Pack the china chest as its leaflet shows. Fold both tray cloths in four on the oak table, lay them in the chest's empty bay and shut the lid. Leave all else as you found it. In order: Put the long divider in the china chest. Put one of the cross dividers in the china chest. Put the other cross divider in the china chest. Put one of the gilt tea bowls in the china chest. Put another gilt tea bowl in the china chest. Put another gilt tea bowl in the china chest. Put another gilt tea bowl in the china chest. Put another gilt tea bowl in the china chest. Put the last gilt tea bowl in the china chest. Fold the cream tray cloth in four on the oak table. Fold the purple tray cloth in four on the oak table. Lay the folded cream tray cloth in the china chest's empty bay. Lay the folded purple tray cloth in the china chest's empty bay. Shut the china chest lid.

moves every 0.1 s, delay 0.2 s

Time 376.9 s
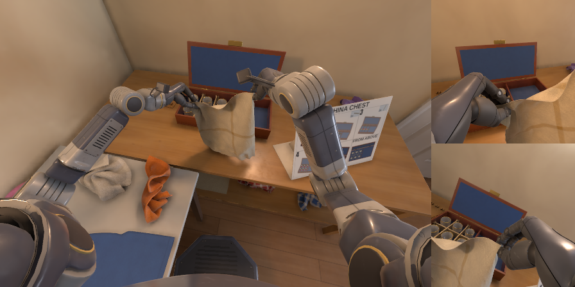C556 R533586351481592534520469593000t516547621i525553625m505551623r490543556l478541551e580609288 L483606366564577509486523404000t515459624i526453625m506454625r490457556l478458551e399601279 E503555

R501502497502498497500 L491481494506500511500e490481504
R501502497502499497500 L491482493506499511500e491483503
R502502496502499497500 L491482493506499511500e492484503
R502501496502498497500 L491483494506500510500e493484502
R501501497501498497500 L492484495506500509500e494485502
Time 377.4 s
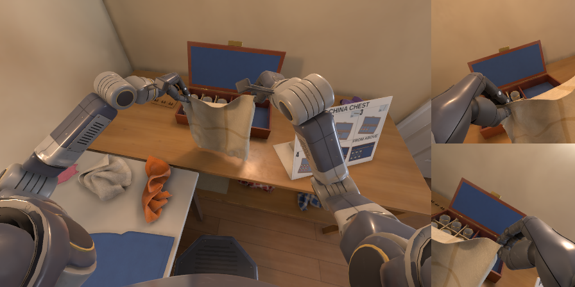C556 R533587350486592536515466593000t516547621i525553625m505551623r490543556l478541551e581610286 L477597363546587520482531407000t515459624i526453625m506454625r490457556l478458551e394592280 E503555

R501501498501499498500 L494487495505500508500
R501500498501499499500 L496491496503500505500
R501500498500499499500 L498495498502500503500
L499497499
hold
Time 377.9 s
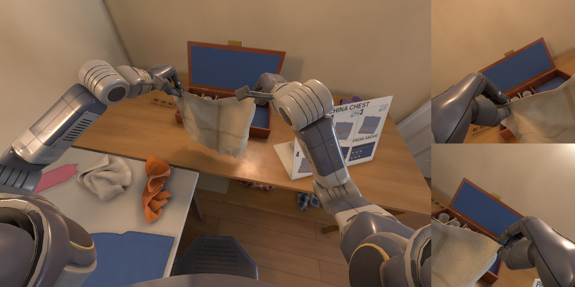C556 R534588349489592538511463592000t516547621i525553625m505551623r490543556l478541551e582611285 L472589361532590528477537410000t515459624i526453625m506454625r490457556l478458551e391584281 E503555

hold
hold
hold
hold
hold
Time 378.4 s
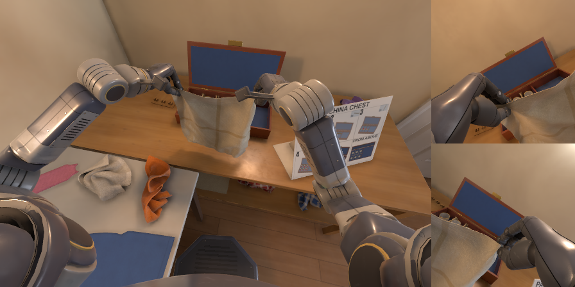C556 R534588349489592538510463592000t516547621i525553625m505551623r490543556l478541551e583611285 L472589361531591529476537410000t515459624i526453625m506454625r490457556l478458551e390584281 E503555

hold
hold
hold
hold
hold
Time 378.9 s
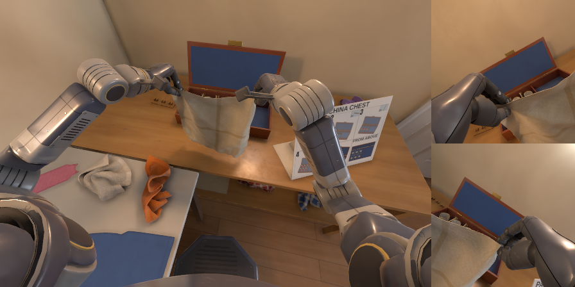C556 R534588349489592538510463592000t516547621i525553625m505551623r490543556l478541551e583611285 L472589361531591529476537410000t515459624i526453625m506454625r490457556l478458551e390584281 E503555

hold
hold
R500500498500501498500 L500500498
R500500498500502496500 L500500498500499499500
R500500498499504494500m500492496 L500501498499499498500
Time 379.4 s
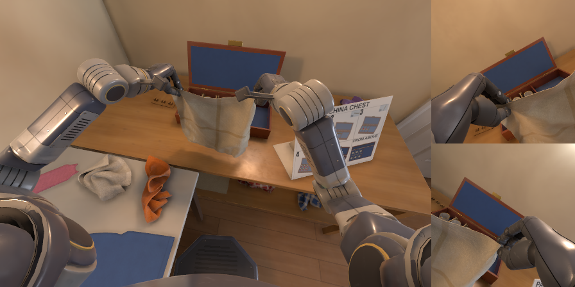C556 R534588349489592538510463592000t516547621i525553625m505551623r490543556l478541551e583611285 L472589361531591529476537410000t515459624i526453625m506454625r490457556l478458551e390584281 E503555

R499501497498505492500 L499501497499500498500
R499501497498505490500 L498501497499500498500
R499501497498506489500t503519491 L499502497499500497500
R499502497497506489500i495487494 L499502497500500497500
R499502497497505490500 L499502497500500497500
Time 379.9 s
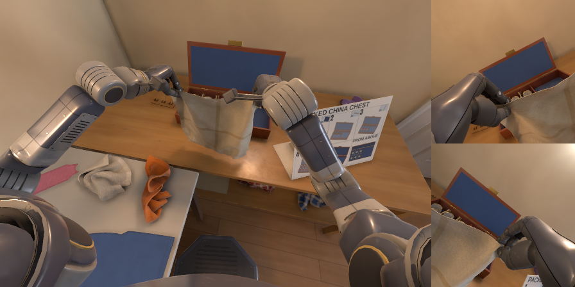C556 R534589348504593536512464592000t516548621i525553625m505550623r490543556l478541551e581607290 L471589361534590528478536409000t515459624i526453625m506455625r490457556l478458551e390586279 E503555

R499501497498505492500 L499501497499500498500
R497497499500503494500e483501505 L500500497499501498500
R496496500500502495500e452528490 L500500498
R501503497498504493500e444535482 L499501498499500498500
R503508495496506489500m500492496e462520486 L498502497499500498500
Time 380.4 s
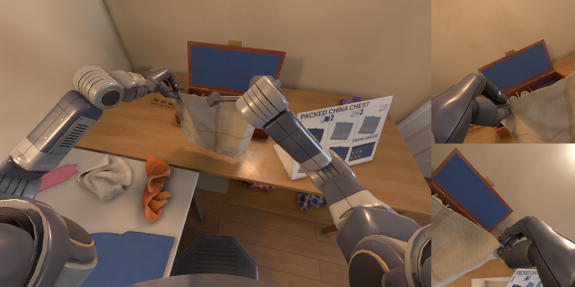C556 R534589347523592532515465592000t516549621i524554625m505550623r490543556l478541551e575603296 L470591360538588527479536409000t515459624i526453625m506454625r490457556l478458551e390588276 E503555

R501505496497506488500e472510491 L499501497499500497500
R500503497498506489500e473507492 L500501496499500497500
R500503497498506490500e477506493 L500502497499500498500
R500502497498506490500e481504494 L500502497499500498500
R500502498498505491500e486502495 L499501497500500498500
